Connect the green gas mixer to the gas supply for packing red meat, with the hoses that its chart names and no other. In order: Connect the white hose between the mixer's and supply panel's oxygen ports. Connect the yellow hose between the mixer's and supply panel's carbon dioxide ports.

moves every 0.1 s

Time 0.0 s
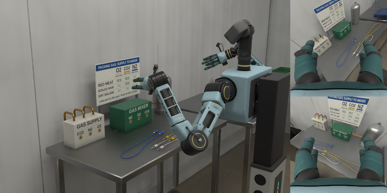C515 R591597804411542519520498598112t519434631i519566631m481566631r481434631e695627791 L502604683479535591596527512111t519566631i519434631m481434631r481566631e550645604

R501500499t500501500i500499500m500499500r500501500 L501500499t500499500i500501500m500501500r500499500
R499501496498498500500t500512500i500488500m500488500r500512500 L501500501501501497500t500488500i500512500m500512500r500488500
R495504492496494500500 L502501505502501493500t500488500i500512500m500512500r500488500
R487509484490488500500t500511499i500489499m500489499r500511499 L503503511504503485500t500489500i500511500m500511500r500489500
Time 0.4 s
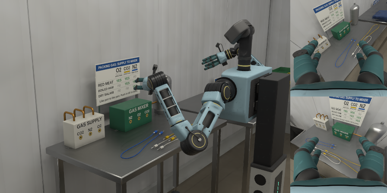C515 R590597802411542515516501599094t519445631i519555632m481555632r481445632e695627791 L502604684482535592597522511094t519555631i519444631m481444631r481556631e550645604

R479514475484482500500t500511499i500490499m500490499r500510499 L504505517506504476500t500489500i500511500m500511500r500489500
R473518469475478500500t500512500i500489500m500489500r500511500 L503508523507505466500t500489500i500511500m500511500r500489500
R468520465467476502500t500513500i500488500m500488500r500512500 L503510527508505457500t500489500i500511500m500511500r500489500
R466521469459479504500t500513500i500488500m500488500r500512500 L502511530508504451500t500489500i500511500m500511500r500489500
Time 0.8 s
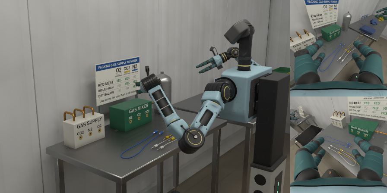C515 R581603792411541481493528596067t519460631i519543631m481543631r481457631e693623794 L503607691499531595598484506069t519542631i519456631m481456631r481544631e547643604

R465522475454486506500t500512500i500488500m500488500r500512500 L500511530507502448500t500489500i500511500m500511500r500489500
R467524484451495506500t500512500i500488500m500488500r500512500e495497505 L498511529506500447500t500489500i500511500m500511500r500489500
R468526491449503505500t500512500i500488500m500488500r500512500e495502503 L495511528504498447500t500488500i500512500m500512500r500488500
R470529495448509502500t500511500i500488500m500488500r500512500e495508501 L493511528503496447500t500488500i500512500m500512500r500488500
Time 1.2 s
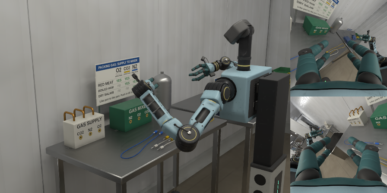C515 R570610786411519458484573567037t519476631i519529631m481529631r481471631e691621796 L502610701515520597573431503041t519527632i519470632m481470632r481530632e543640605

R471532496448513500500t500505500i500488500m500488500r500512500e493513500 L491512528502494447500t500494499i500513499m500513499r500487499
R473535492448514497500t500504500i500495500m500495500r500505500 L489513528501492447500t500494499i500506499m500506499r500494499
R474537485449513496500t500501500 L487514527500491447500t500496500i500506500m500506500r500494500
R475536476450511494500t500509497i500489496m500489496r500511496 L486515527499490447500t500493498i500510497m500510497r500490497
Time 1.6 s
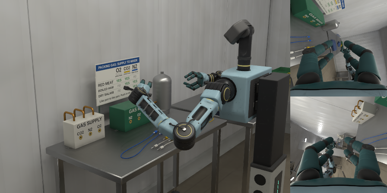C515 R560621783406500466493598518025t519481631i519521631m481521631r481479631e689627796 L498614711516509598522403505024t519519631i519479631m481479631r481521631e540638606

R476534466452509493500t500501499i500497499m500497499r500503499 L485516526499489447500t500499500i500501500m500501500r500499500e491490501
R478532457455506491500t500507498i500488496m500488496r500512496 L485518526499488448500t500491497i500514495m500514495r500486495
R480530450458503490500t500496502i500503502m500503502r500497502 L485520525499488448500t500502501i500498501m500498501r500502501
R482529447463500488500i500504502m500504502r500496502 L487521524499488448500
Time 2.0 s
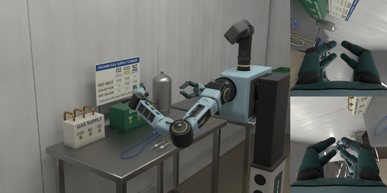C515 R553631770404494474502595469015t519484630i519515630m481515630r481485630e683634796 L493620719507503600463407505013t519516630i519486629m481486629r481514629e537636606

R484530447468499486500 L488522524500488448500
R485533450473498483500 L490524523500487448500
R486539454477498480500 L493526522501487448500
R485545461482499476500 L496527521501488447500
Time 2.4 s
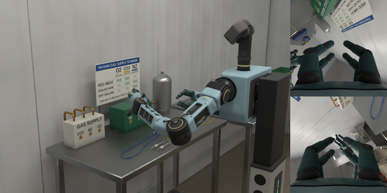C515 R547642755404504474519579442022t519481631i519519631m481519631r481481631e672637799 L489628727495501600418443496021t519519631i519482631m481482631r481519631e534634608

R484551467487501472500 L499529520502488447500
R484555474493503468500e447490514 L502531518502489448500
R484558480498504465500e443490511 L506533517503489448500
R486556481502504463500 L509534515503489448500
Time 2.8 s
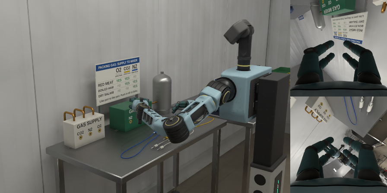C515 R541660746409533476540564434022t519481631i519519631m481519631r481481631e656635803 L489638733484504599401498484021t519519631i519481631m481481631r481519631e532632610

R488552480505504461500 L512535513502488448500
R494544477509503460500 L513537509502487448500
R500537472512502460500 L512538506501486448500
R508527468514499461500 L511539501500485449500
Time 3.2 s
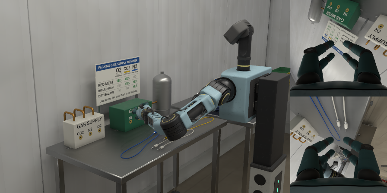C515 R539674741427566483559550437022t519481631i519519631m481519631r481481631e634632802 L492649736476512596416547473021t519519631i519481631m481481631r481519631e529630611

R515518465515497462500 L509538497499483450500
R518510468515496466500 L506538491497480452500
R519504472513496472500 L504536485495477453500
R516501480510497480500 L501534479492475455500
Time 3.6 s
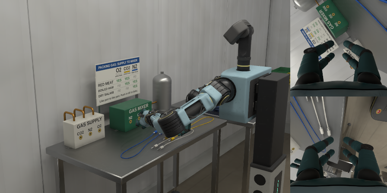C515 R545680730460592495579532447022t519481631i519519631m481519631r481481631e614627795 L493663734466532588467584457021t519519631i519481631m481481631r481519631e527627612

R511499488506498488500 L499531473490473457500
R507499494503499493500 L498528467488472460500
L500525462486471462500
L504521456484471463500
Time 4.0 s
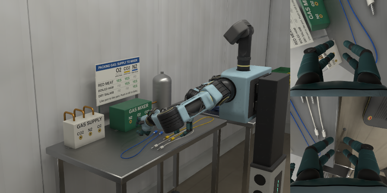C515 R547680728468595499582527449022t519481631i519519631m481519631r481481631e609626791 L492673723461558571521581445021t519519631i519481631m481481631r481519631e526622611

L510517452482472464500
L517511448480473464500
L524506446478475465500
L530500449478479467500
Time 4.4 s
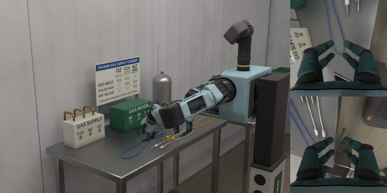C515 R547680727468595499582527449022t519481631i519519631m481519631r481481631e609626791 L496677707469582548561556444021t519519631i519481631m481481631r481519631e527616607

L532496454480482471500
L528494463483487476500
L522494473487491483500
L514495484492495489500
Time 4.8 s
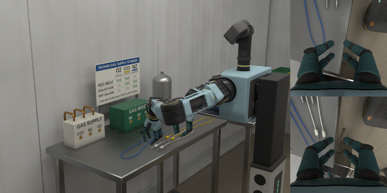C515 R547680727468595499582527449022t519481631i519519631m481519631r481481631e609626791 L506676693490596526583523448021t519519631i519481631m481481631r481519631e528612605

L508497492
hold
hold
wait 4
R503499500 L502499501
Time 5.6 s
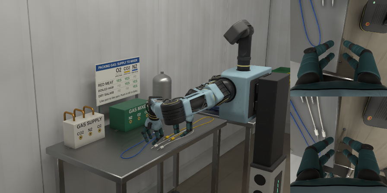C515 R547680728468595499582527449022t519481631i519519631m481519631r481481631e609626791 L507676692493597524584519449021t519519631i519481631m481481631r481519631e528612605

hold
hold
hold
hold
B504503498
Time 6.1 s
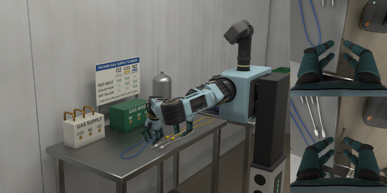C515 R547680728468595499582527449022t519481631i519519631m481519631r481481631e609626791 L508676692493597524584519449021t519519631i519481631m481481631r481519631e528612605

B515509494
B528517489
B539524485
B544528482
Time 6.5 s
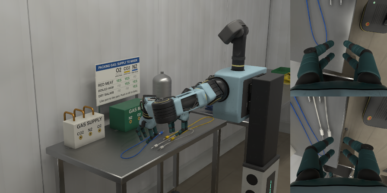C515 R538680731467595500580528447022t519481631i519519631m481519631r481481631e600626793 L497675697493597524582519447021t519519631i519481631m481481631r481519631e514612609

B543527483
L501499499 B536522486
B524515490
B510507495
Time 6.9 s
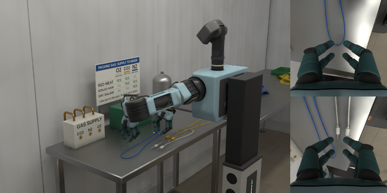C515 R519681737469595501578526444022t519481631i519519631m481519631r481481631e586626796 L477677704495597524580518443021t519519631i519481631m481481631r481519631e493611616

hold
hold
hold
hold
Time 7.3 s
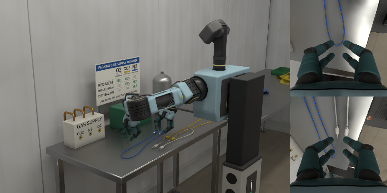C515 R521680737468595501578527443022t519481631i519519631m481519631r481481631e586626796 L479675704494597524580519443021t519519631i519481631m481481631r481519631e492611616

hold
hold
hold
hold
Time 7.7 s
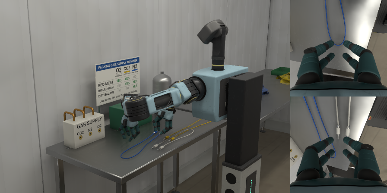C515 R520680737468595501578527443022t519481631i519519631m481519631r481481631e586626796 L477676704495597524580518443021t519519631i519481631m481481631r481519631e492611616

R501503502500500498500 L502499500
R499509506500500495500
R498518512499501490500
R498525517499502486500
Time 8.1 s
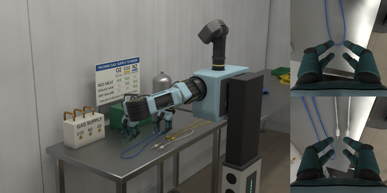C515 R520682738471596501579525443022t519481631i519519631m481519631r481481631e586626795 L478676704495597524580519443021t519519631i519481631m481481631r481519631e492612616

R498532521499502483500
R497537522499502481500
R497537520499502483500
R498534516499501487500
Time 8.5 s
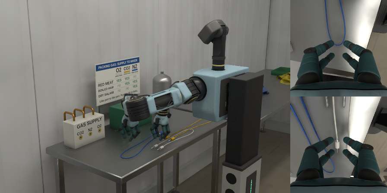C515 R518694745492600500581506441022t519481631i519519631m481519631r481481631e583629792 L478676704495597524580519443021t519519631i519481631m481481631r481519631e492612616

R500529510499501492500
R501524505500500496500
R501519502
R501515501
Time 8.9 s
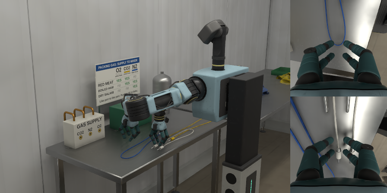C515 R518703748500600500581500441022t519481631i519519631m481519631r481481631e582632789 L478676704495597524580519443021t519519631i519481631m481481631r481519631e492612616

R501510500
R501506500
R502507500
hold
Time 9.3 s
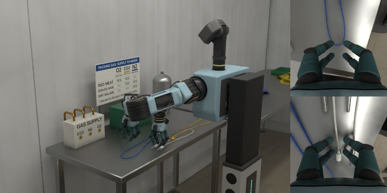C515 R518704748500600500581501441022t519481631i519519631m481519631r481481631e581632788 L478676704495597524580519443021t519519631i519481631m481481631r481519631e492612616

hold
Rt500505500i500496500m500496500r500505500
hold
Rt500505500r500505500
Rt500505500i500496500m500496500r500505500
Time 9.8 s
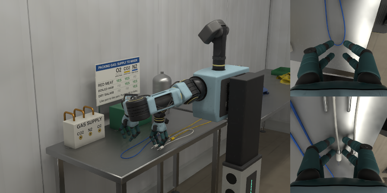C515 R518704748499600501581501441017t519484631i519516631m481516631r481484631e581632788 L478676704495597524580519443021t519519631i519481631m481481631r481519631e492612616

Rt500505500i500496500m500496500r500505500
Rt500505500i500496500m500496500r500505500
Rt500505500i500496500m500501500r500501500
Rt500505500i500496500m500501500
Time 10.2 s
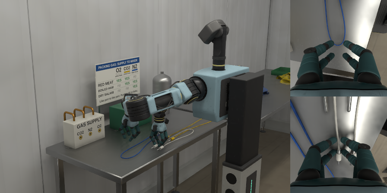C515 R518704748499600500581501441008t519488631i519512631m481515631r481486631e581632788 L478676704495597524580519443021t519519631i519481631m481481631r481519631e492612616

Rt500505500i500496500
Rt500505500i500496500
Rt500505500i500496500
Rt500505500i500496500
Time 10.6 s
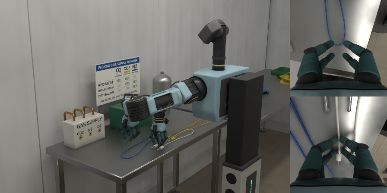C515 R518704748499600501581501441002t519492632i519510631m481516631r481486631e581632788 L478676704495597524580519443021t519519631i519481631m481481631r481519631e492612616

Rt500506500i500499500
R503507500t500506499
Rt500507497i500491496m500492497r500509497
Rt500516491i500476487m500477490r500523489
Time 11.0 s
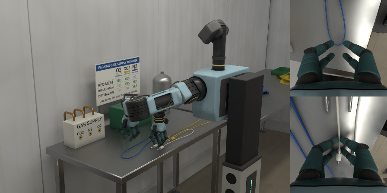C515 R518704748499600501581501441001t519493632i519510631m481514630r481488631e581632788 L478676704495597524580519443021t519519631i519481631m481481631r481519631e492612616

Rt500524485i500464476m500466480r500534479
Rt500526483i500462473m500465477r500535476
R503506500
R503504500m500466478
R502500500i500463474
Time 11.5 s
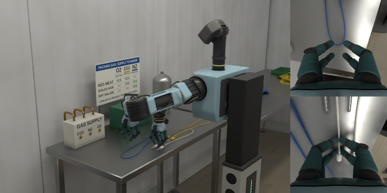C515 R518704748499600501581501441000t519493631i519509631m481512630r481490630e581632788 L478676704495597524580519443021t519519631i519481631m481481631r481519631e492612616

R501493503
R499483507499501500500 L502499501
R495470514500501501500t500524486i500466477m500469481r500531480 L506500502
R491461520500502502500t500519490i500473485m500477488r500523487 L512501505
